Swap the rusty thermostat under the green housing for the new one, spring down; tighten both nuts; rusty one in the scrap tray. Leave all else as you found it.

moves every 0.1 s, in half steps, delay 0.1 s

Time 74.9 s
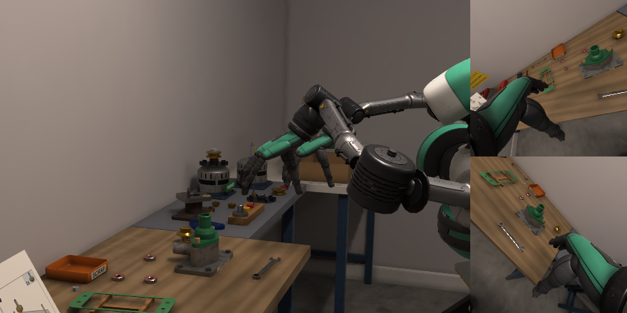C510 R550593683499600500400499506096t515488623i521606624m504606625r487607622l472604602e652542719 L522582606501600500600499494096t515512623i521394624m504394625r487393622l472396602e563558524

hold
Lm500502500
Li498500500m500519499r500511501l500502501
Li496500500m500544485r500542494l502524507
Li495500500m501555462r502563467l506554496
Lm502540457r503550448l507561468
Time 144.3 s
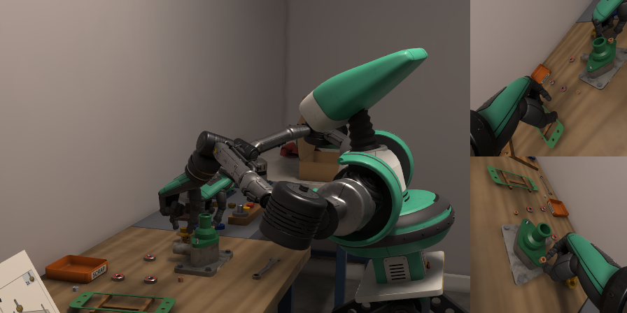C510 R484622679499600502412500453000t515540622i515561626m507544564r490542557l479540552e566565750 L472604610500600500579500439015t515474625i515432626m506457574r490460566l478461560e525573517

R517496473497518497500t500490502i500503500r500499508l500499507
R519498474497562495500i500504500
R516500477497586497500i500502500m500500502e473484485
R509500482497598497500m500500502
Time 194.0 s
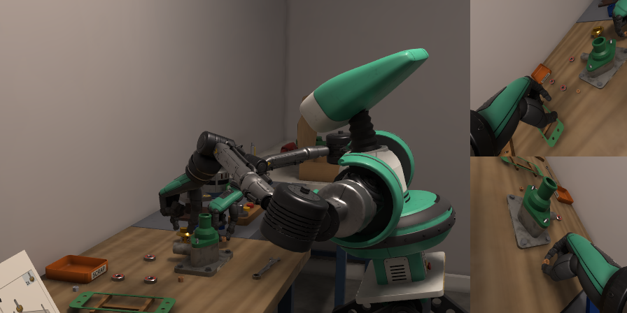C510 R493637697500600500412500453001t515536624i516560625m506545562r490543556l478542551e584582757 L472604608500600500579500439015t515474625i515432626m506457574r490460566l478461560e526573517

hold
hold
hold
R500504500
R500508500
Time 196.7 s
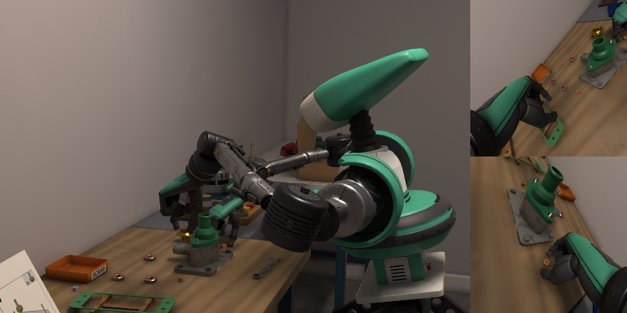C510 R493641697500600500412500453016t515526624i515571625m506544571r490540564l478540558e583584757 L472604608500600500579500439015t515474625i515432626m506457574r490460566l478461560e525573517

R499462496500502500500t501508498i501492498m500500498r500500498l500500498
R497448489500506500500t500500499i500499499r500500498
R491440477500510500500t499487501i499510501m500500501r500500501l500500501
R485430459500518500500t499480501i499516501m500500502r500500502
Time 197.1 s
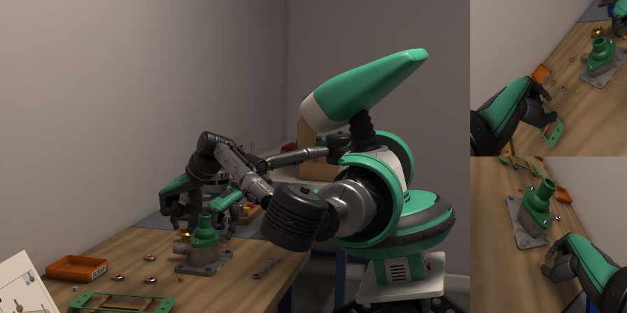C510 R492634696500600500411500455006t516533623i516565624m507543572r490540564l479539557e583582757 L472604608500600500579500439015t515474625i515432626m506457574r490460566l478461560e525573517

R482424446500524500500t500484501l500500502
R480418438500528500500t500491500
R478416437500528498500e429450470
R478416437500528498500
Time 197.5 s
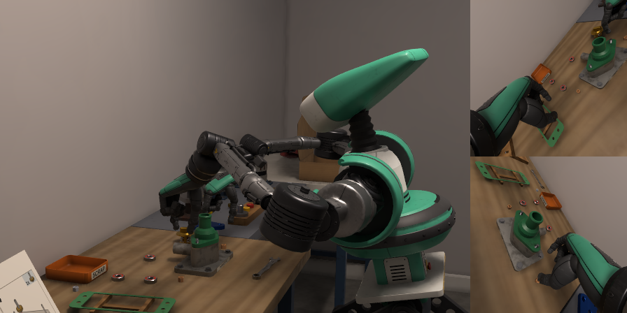C510 R489618685500600500405500470033t515514624i515580625m507543574r490540566l479539559e573576754 L472604608500600500579500439015t515474625i515432626m506457574r490460566l478461560e525573517

R479422435500528500500
R478442431500526500500
R478464431502520500500
R481492444
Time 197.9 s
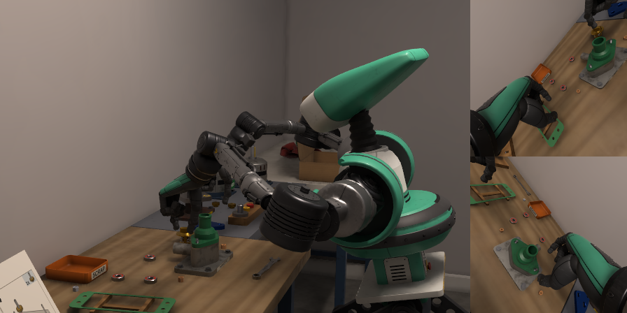C510 R485602671500600500400500490035t515513624i515581625m507543574r490540566l478539560e558566745 L472604608500600500579500439015t515474625i515432626m506457574r490460566l478461560e525573517

R489510462500504500500
R496510483
R499504496
hold
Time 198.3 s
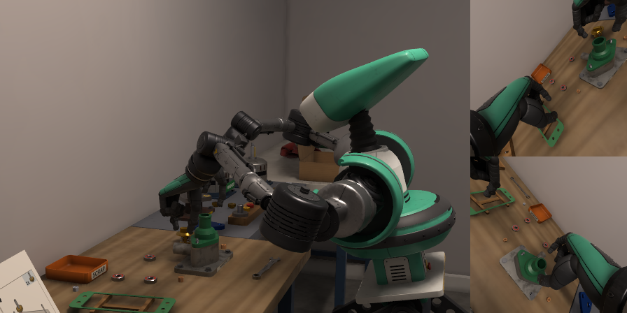C510 R482602662500600500400500495035t515513624i515581625m507543574r490540566l478539560e550563738 L472604608500600500579500439015t515474625i515432626m506457574r490460566l478461560e525573517

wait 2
R500502500t500501500i500499500
R500514502t500503500i500498500
R499528504t501509500i501492500m500500499r500500499l500500499
R497538505t500501500i500499500m500500501r499500500l501500500
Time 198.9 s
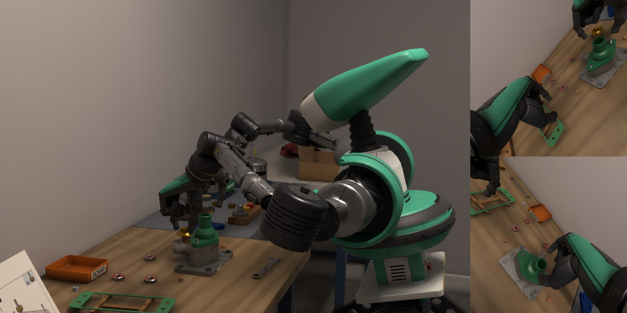C510 R482604662500600500400500495033t515514624i515580625m507543574r490540566l478539560e550564738 L472604608500600500579500439015t515474625i515432626m506457574r490460566l478461560e526573517

R497540503500502500500t500508499i500492499m500500499r500500499l501500499
R500534502t500498500i500501500m500500501r500500501l500500501
R500526500
R500514500i500504501
